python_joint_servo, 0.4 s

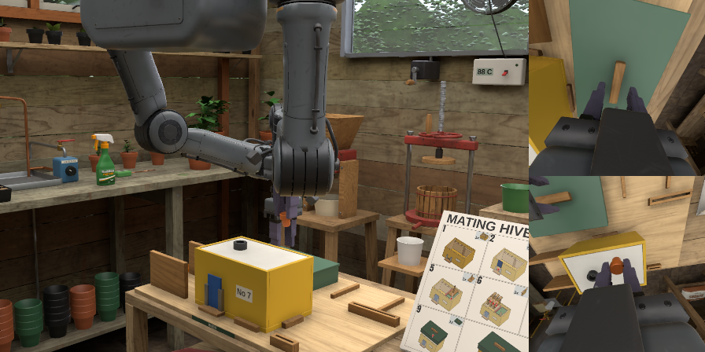R joints -4 3 -40 108 -3 -102 48, 318 -12 1039, 2 0 -100, -9 -100 0, 24. L joints 13 -6 -16 65 10 -79 90, 476 113 906, 0 0 -100, 99 -14 0, 42. Torso joints 777. Base. Camera -721 -776 1338, 77 61 -17, 62 -78 1
right.servo_j([-0.064, 0.059, -0.697, 1.878, -0.050, -1.778, 0.842])
right.gripper.move(0.024)
left.servo_j([0.220, -0.098, -0.283, 1.132, 0.168, -1.370, 1.565])
left.gripper.move(0.042)
torso.move(0.777)
base.move(0.000, 0.000, 0.000)

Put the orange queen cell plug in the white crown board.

right.servo_j([0.036, 0.072, -1.016, 1.802, -0.024, -1.727, 1.134])
right.gripper.move(0.015)
left.servo_j([0.219, -0.098, -0.283, 1.133, 0.167, -1.370, 1.564])
